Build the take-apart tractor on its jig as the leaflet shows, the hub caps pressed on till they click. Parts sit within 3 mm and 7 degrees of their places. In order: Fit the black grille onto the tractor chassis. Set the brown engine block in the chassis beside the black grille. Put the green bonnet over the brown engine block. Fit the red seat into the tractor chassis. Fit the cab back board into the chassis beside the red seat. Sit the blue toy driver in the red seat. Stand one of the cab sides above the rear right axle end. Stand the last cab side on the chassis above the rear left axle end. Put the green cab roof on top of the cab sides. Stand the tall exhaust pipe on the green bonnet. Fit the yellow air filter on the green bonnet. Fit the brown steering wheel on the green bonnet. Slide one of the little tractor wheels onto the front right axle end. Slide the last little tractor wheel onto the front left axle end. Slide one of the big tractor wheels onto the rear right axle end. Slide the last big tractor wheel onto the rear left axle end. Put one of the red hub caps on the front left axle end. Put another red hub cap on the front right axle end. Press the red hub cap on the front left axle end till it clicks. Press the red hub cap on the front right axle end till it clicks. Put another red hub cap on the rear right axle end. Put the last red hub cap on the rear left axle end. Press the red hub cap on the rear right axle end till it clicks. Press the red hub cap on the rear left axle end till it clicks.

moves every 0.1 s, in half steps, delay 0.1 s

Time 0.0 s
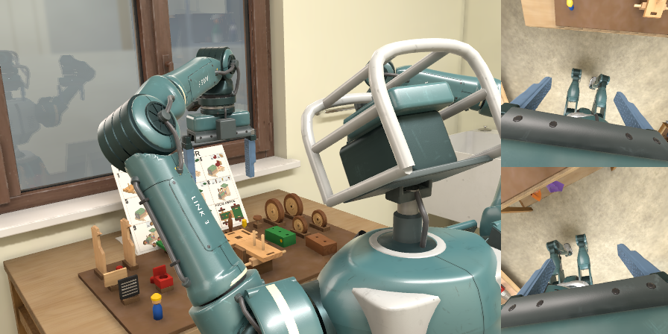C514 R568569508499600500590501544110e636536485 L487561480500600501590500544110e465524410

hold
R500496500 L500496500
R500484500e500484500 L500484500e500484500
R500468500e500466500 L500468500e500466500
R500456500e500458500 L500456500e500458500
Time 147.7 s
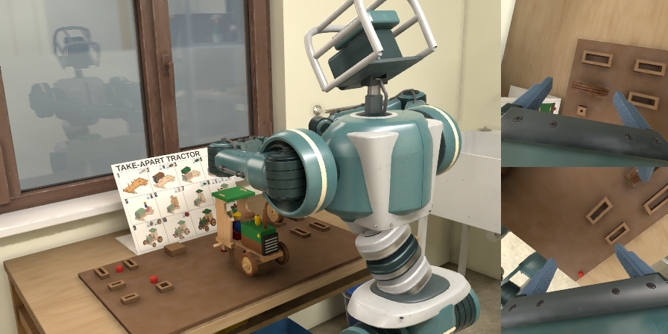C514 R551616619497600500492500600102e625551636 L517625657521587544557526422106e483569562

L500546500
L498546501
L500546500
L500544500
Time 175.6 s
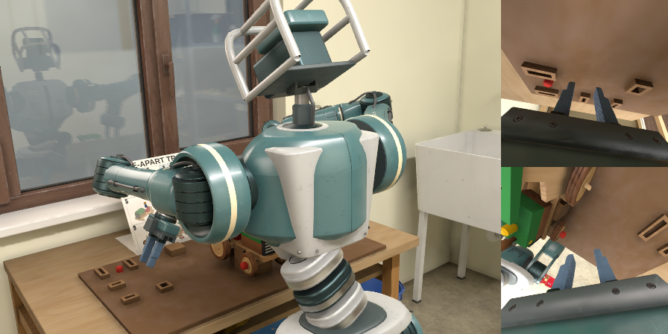C514 R521613596511595472518526595034e589548604 L421643568456584467559499419034e424568520

R459488533491534484500 L420500527488502521500
R452494533492534486500 L442500519491502514500
R449498533490534487500 L464502512494502509500
R448502531489534486500 L483502508498502507500
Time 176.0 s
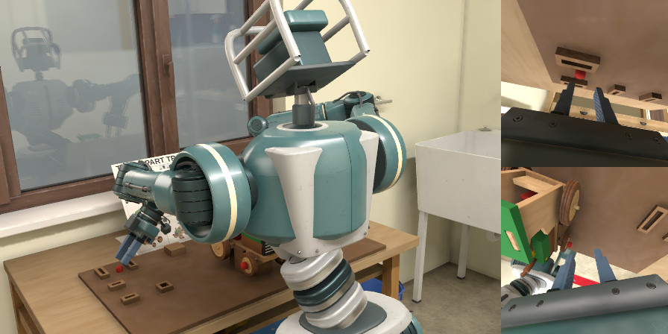C514 R512610603512592462545529584034e577547606 L404642574445573459559499419034e433573527

R449506528491534484500e436508501 L495502504
R451512521492534486500e437510499
R453516517492534486500
R454520515492536486500
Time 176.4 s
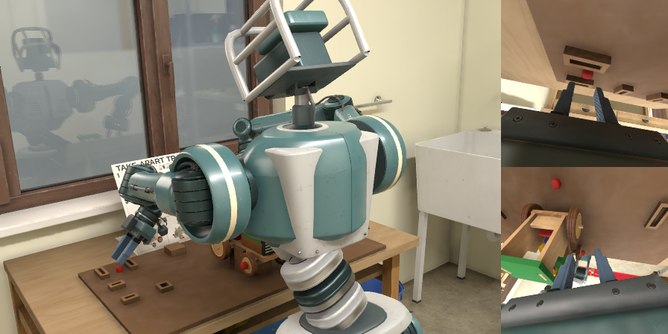C514 R501611609511587451568529567034e562550606 L402643575443571459558500419034e435575528

R457524509492534486500
R459530505492534486500
R461534501492534486500
R462540496490536487500
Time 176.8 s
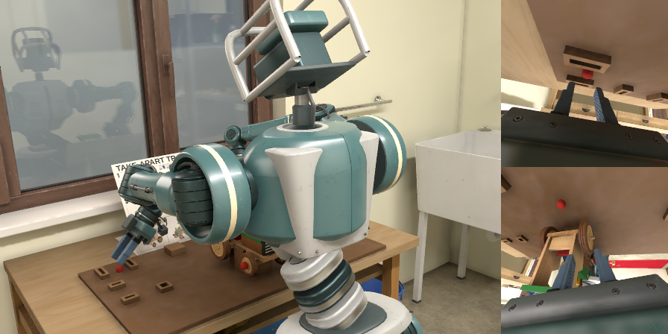C514 R491617611507582443586524545034e551556605 L402643575442571459558500419034e435575528

R464544492490534487500 L500500500
R469550488492534486500
R468552484492534486500
R470554483492534486500
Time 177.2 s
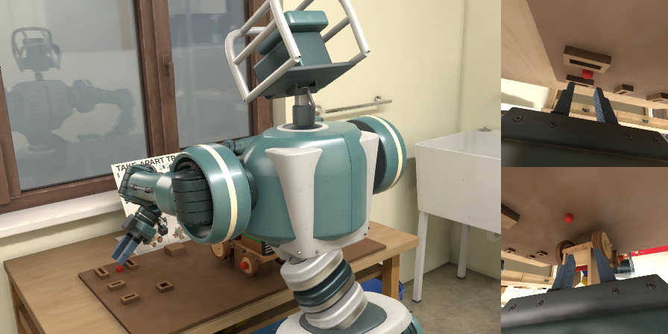C514 R484626609499577436597517518034e544564603 L402643575443571459558500419034e435575528

R470556483492534486500
R472552483490532487500
R476544485492528489500e494544489
R482532489497520492500
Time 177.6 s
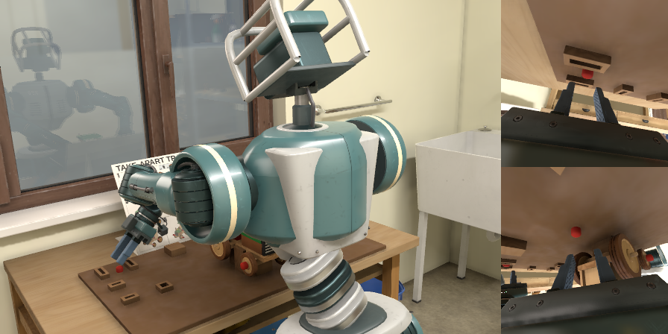C514 R478638606490573432600506492034e540573601 L402643575443571459558500419034e435575528

R490522493498512494500
R493510498499506498500
hold
hold
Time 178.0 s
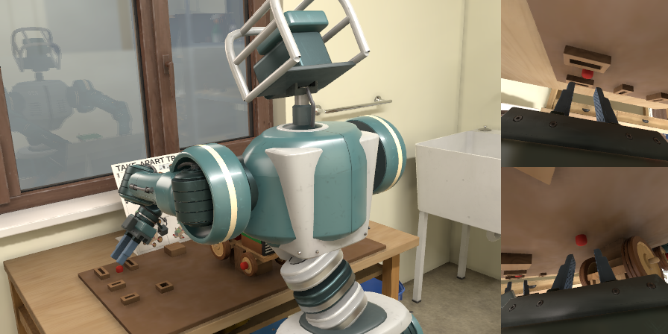C514 R475643604486571431598501482034e539579600 L402643575443571459558500419034e435575528

hold
R503514500 L500514500
R503526500 L500528500
R500530500 L500530500
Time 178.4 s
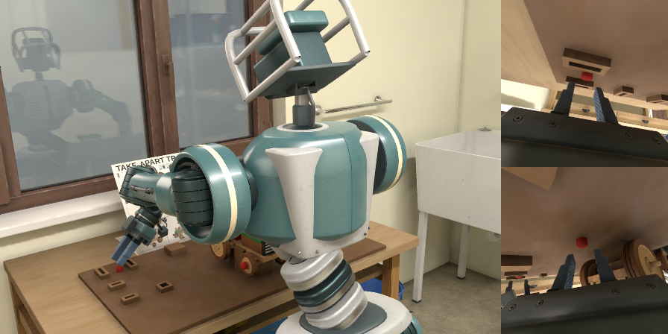C514 R475645604486571431598502481034e539579600 L402645575443571459558500419034e436576528

R499522498 L500522500
R499514498 L498514501
hold
R500502500 L500502500
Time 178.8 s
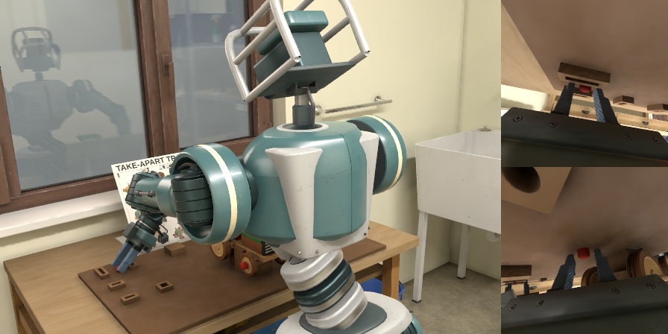C514 R475650604486571431598502482034e537582598 L402649575443571459558500419034e438580529

R500502500
R500502500500500500466 L500500500500498500466
R500500500
hold
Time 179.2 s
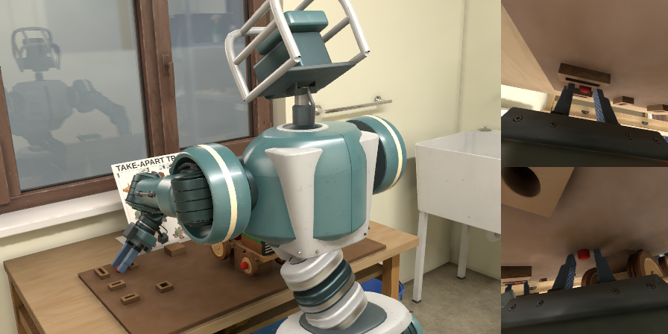C514 R475650604486571431598502482028e537583598 L402649575443571458559500419034e439580529

hold
hold
hold
hold
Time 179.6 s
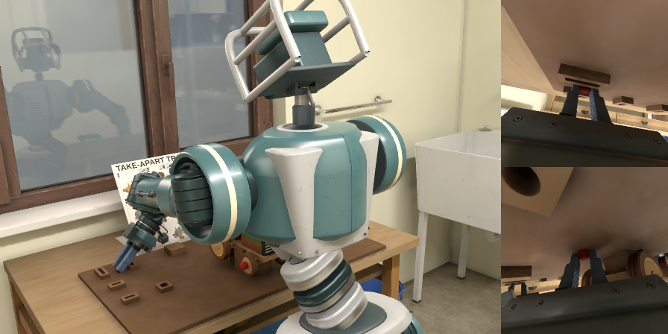C514 R475650604486571431598502482018e537583598 L402649575443571458559500419019e439580529

hold
R501490502 L500490500502500499500
R501472504501498502500 L503470500502500496500
R503462510506490508500 L511458502507500490500e461450484
R505466516510482517500 L523458501514500479500e445440473
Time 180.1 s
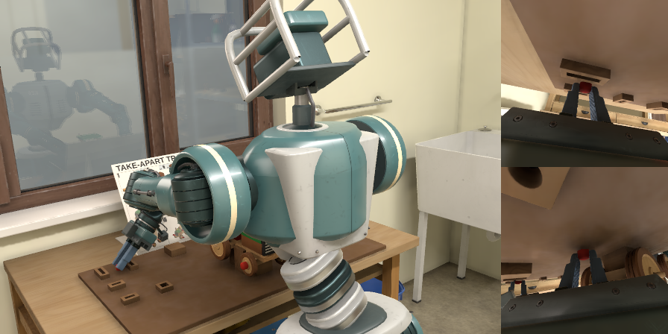C514 R475647604486572432598502482018e538581599 L402646575444572459559500419018e437578528

R507472522513476520500 L532464499519500471500
R506474525514474522500 L540470500522500469500
R506474525515474524500 L546476501522500469500
R508474524515476524500 L550482500520498470500
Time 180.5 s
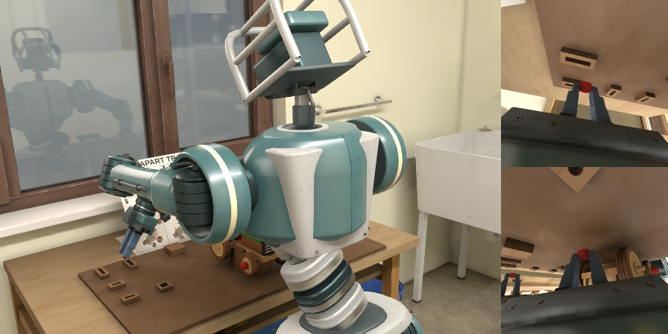C514 R476640609486576436599517499018e541576601 L408638575458586470558500419018e424566521

R509474526515476524500 L553490501522498469500
R506472525514474522500e515476506 L554494499522500469500
R508474524514474522500e513474508 L556496498521500467500
R509476523514476522500 L559498499519500468500
